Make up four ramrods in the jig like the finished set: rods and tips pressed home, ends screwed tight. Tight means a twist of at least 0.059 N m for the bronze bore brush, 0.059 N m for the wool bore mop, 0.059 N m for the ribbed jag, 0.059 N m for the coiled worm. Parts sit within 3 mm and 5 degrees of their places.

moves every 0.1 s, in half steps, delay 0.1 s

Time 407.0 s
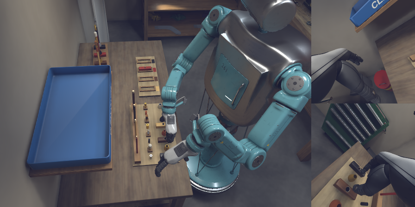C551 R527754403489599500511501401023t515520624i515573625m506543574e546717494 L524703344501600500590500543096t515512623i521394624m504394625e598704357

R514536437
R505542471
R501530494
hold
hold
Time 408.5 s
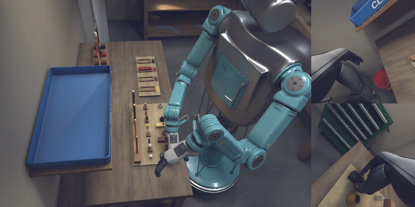C551 R530767388489599499510501401014t515526624i515567625m506543574e551716481 L524703344501600500590499543096t515512623i521394624m504394625e598705357

R500502500t500504500i500495500
Rt500504500i500495500
Rt500501499i500498499
R500502500t500506498i501494498m500500499
Rt501512496i502489496m500500497
R500500500t501513496i502488496
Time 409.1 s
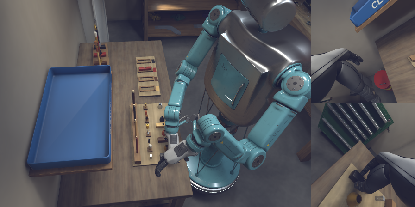C551 R530768388489599499511500401009t515529624i515562625m506543574e550715481 L524703344501600500590500543096t515512623i521394624m504394625e598704357

R500486500t501513497m500500497e488494505
R500460500m500500497e479490507
R496436513m500500497
R491426540m500500497
R487438570498500499500
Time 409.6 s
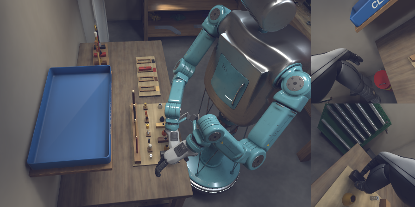C551 R530760389489599499510500401008t515530624i516562625m507543569e546714483 L524703344501600500590500543096t515512623i521394624m504394625e598704357

R482468594497500501500m500500497
R479490608e501516601
R477500614499500502500m500500497e505512606
R477502614e504502607
R477502612499500502500
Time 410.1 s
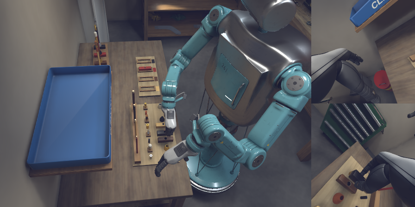C551 R525752414488599497510498401008t515530624i516562625m507544565e544717507 L524703344501600500590500543096t515512623i521394624m504394625e598704357

R478500610m500501498
R478500610497500501500
R477502612
R479502613
R477500612499500502500
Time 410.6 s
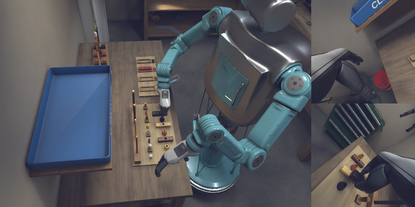C551 R519752447486599495510496401008t515530624i516562625m507545563e547708542 L524703344501600500590500543096t515512623i521394624m504394625e598704357

R477500612
R477502612499500502500
R478502610497498501500
R478502610
R477500612499500502500e515412559
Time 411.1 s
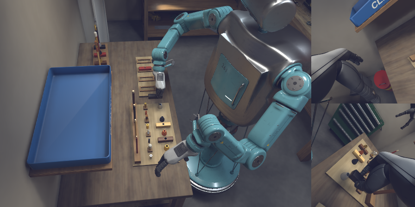C551 R514752474485599493511495401008t516530624i516562625m507545563e550692562 L524703344501600500590500543096t515512623i521394624m504394625e598704357

R477500612e512410548
R479502613497500501500e506410537
R478500605
R482500589499500502500e512452517
R485500580499500502500e530492515
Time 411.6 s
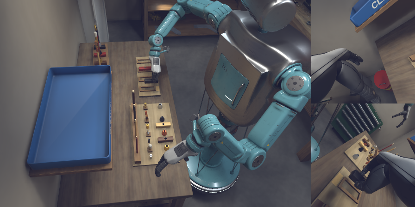C551 R507752504484598491511493401008t516530624i516562625m507545563e553668573 L524703344501600500590500543096t515512623i521394624m504394625e598704357

R485502589
R480500602499500502500
R478500610e539524506
R479502613499500502500e521516502
R478500610e505512498
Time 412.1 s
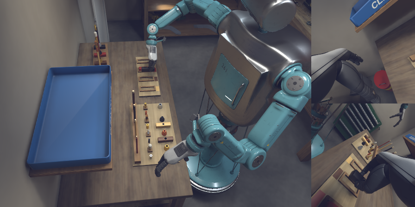C551 R503752529482598490511492401008t516530624i516562625m507545563e563672577 L524703344501600500590500543096t515512623i521394624m504394625e598704357

R478500610499500502500e491512496
R477508607e477514488
R478520601499500502500e461526480
R483532579
R491544545
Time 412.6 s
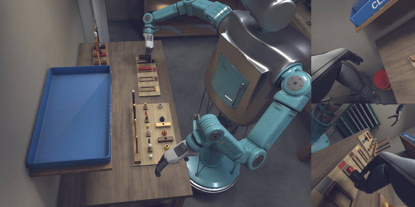C551 R497754558480597487512490401008t516530624i516562625m507545563e560676574 L524703344500600500590500543096t515512623i521394624m504394625e598704357

R496538516
R499520502
hold
R498500499
hold
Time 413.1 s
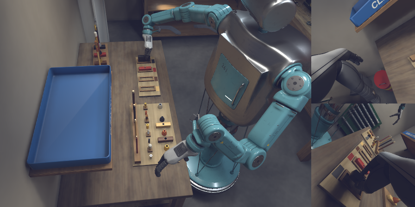C551 R496761564480597488512490401008t516530624i516562625m507545563e555683570 L524703344501600500590500543096t515512623i521394624m504394625e598704357

hold
R500508500504498502500
R501514498506498501500
R501516498
R501514498502500501500
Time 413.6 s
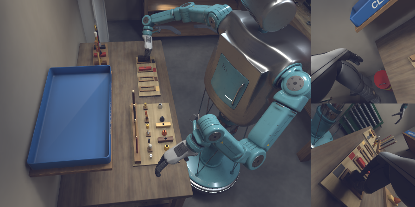C551 R496762564480597490512493401008t515530624i516562625m507545563e555683569 L524703344501600500590500543096t515512623i521394624m504394625e598704357

R500510500
R499506502
R501504503
R504502504
R504502504502500501500
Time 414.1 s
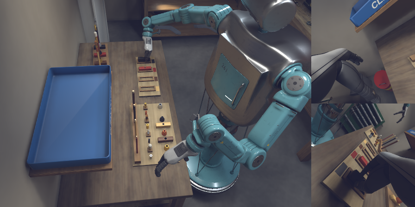C551 R496765564480597491512493401008t516530624i516562625m507545563e555685568 L524703344501600500590500543096t515512623i521394624m504394625e598704357

R504500502504500500500
R502502501509502500500
R501502498512502499500
R500504496513500497500
R500506496511500496500
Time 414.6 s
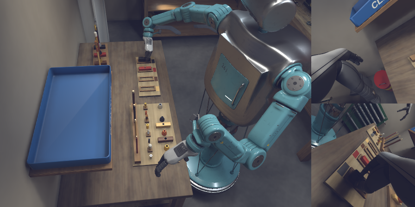C551 R497765565480598497512499401008t515530624i515562625m507545563e557683570 L524703344501600500590500543096t515512623i521394624m504394625e598704357

R499506497507500495500
R498504499502500492500
R496504498500500491500
R496506498500500491500
R496504498501500494500
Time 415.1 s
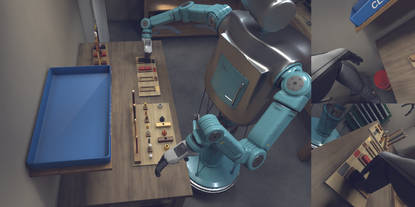C551 R496767564486599502512504401008t515530624i515562625m507545563e554684569 L524703344501600500590500543096t515512623i521394624m504394625e598704357

R496504498502500496500
hold
hold
hold
Rt501506498i501494498
R500506500t501500500i500499500
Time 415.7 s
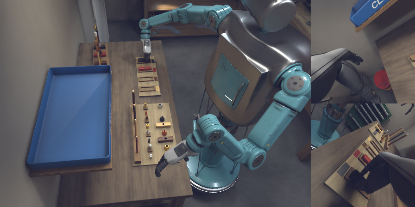C551 R496767564489599502512504401008t515530624i516562625m507545563e553684568 L524703344501600500590500543096t515512623i521394624m504394625e598704357

Rt500499500i500501500
R500504500t500499500i500502500
R500502500t500499500i500503500
R500500500t500498500i500504501
R500496500t500493500i500511501m500500503
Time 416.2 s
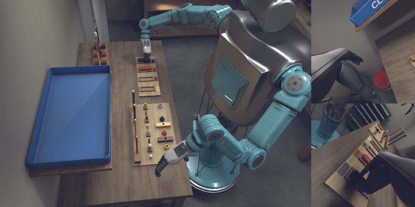C551 R496767564489599502512504401012t516527625i516562624m507545563e553684568 L524703344501600500590500543096t515512623i521394624m504394625e598704357

R500490500i500513501m500498507
R500468500i500509500m500498508
R501444494i500502500m500499507e510442530
R508442462m499501505
R516456423499500497500e522444527
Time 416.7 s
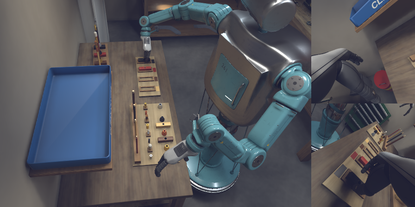C551 R496760563488599503512504401024t516520625i516575625m507542571e554677572 L524703344501600500590500543096t515512623i521394624m504394625e598704357

R522476399
R523490393499500497500m500500501
R523498391497500496500
R524500389e486486497
R524500389e471480492
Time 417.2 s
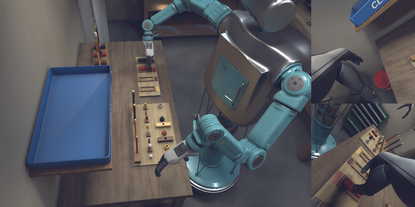C551 R501754538491600503512504401024t516520625i516574625m506543574e557668575 L524703344501600500590500543096t515512623i521394624m504394625e598704357

R523500391499500497500e468490488
R523500391e482524487
R522500390497500496500e494560481
R523500388
R523502388
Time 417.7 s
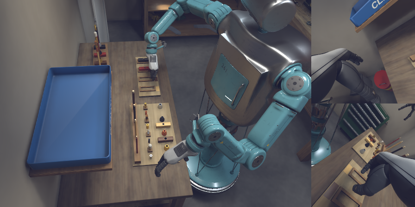C551 R507754508493600502512503401024t516520625i516574625m506543574e552671572 L524703344501600500590500543096t515512623i521394624m504394625e598704357

R522500390499502497500
R523500391
R523500391499500497500
R523500391
R522500390499500497500
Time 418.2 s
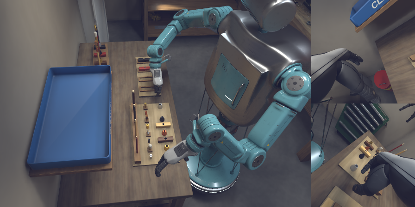C551 R514754479495600502512502401024t516520625i516574625m506543574e548692560 L524703344501600500590500543096t515512623i521394624m504394625e598704357

R522500390
R523500391498500499500
R523498391498500499500
R523500391499502497500
R523500391
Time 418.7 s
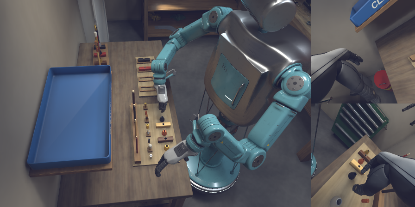C551 R520754449497600501512502401024t516520625i516574625m506543574e543708537 L524703344501600500590500543096t515512623i521394624m504394625e598704357

R523500391499500497500
R523500391
R522510395498500499500
R519522404498500499500
R514536437498500499500
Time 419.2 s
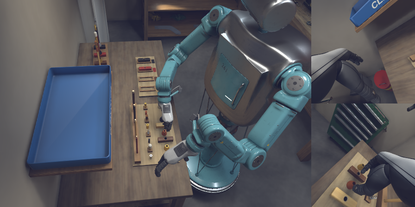C551 R526755419499600501511501401024t516520625i516574625m506543574e541715510 L524703344501600500590500543096t515512623i521394624m504394625e598704357

R507542472
R503530495
hold
hold
hold
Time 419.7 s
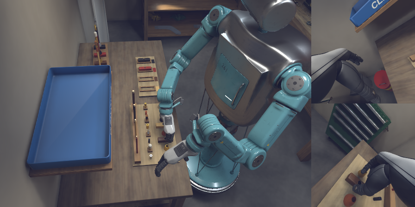C551 R528762411500600501511501401024t516520625i516574625m506543574e543716502 L524703344501600500590500543096t515512623i521394624m504394625e598704357

R500512500t499505500i499495500
R500526500500502500500
R500528500t500505500i500495500
R500522500t500505500i500494500
R500512500t500505500i500494500
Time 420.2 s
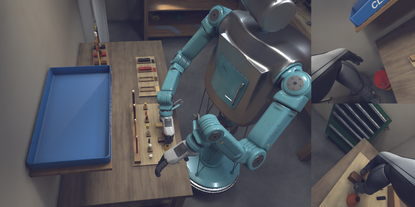C551 R528767411500600500510501401016t515525625i515569626m506543574e544717502 L524703344501600500590500543096t515512623i521394624m504394625e598704357

R500506500t500505500i500494500
Rt500505500i500494500
Rt500505500i501494500
Rt500504499i500495499
Rt501509497i502491497m500500497
Rt501513496i502487495
